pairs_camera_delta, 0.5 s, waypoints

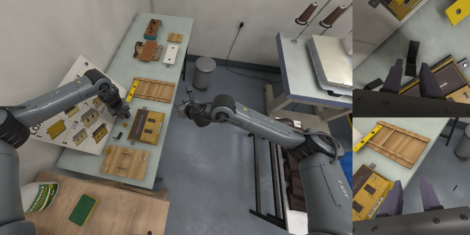R 21 -67 666, -34 -28 90, 88 -44 20, 34. L -293 -13 759, 0 41 91, 88 -44 20, 33. Base. Camera 1550, 0 -41 -91

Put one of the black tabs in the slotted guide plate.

R: position x=+0 y=+0 z=+0 | L: position x=+0 y=+11 z=+25 rotation rx=+0.7 ry=+0.2 rz=+0.5 grip=-33 | base forward=+0 left=+0 turn_left=+0.0
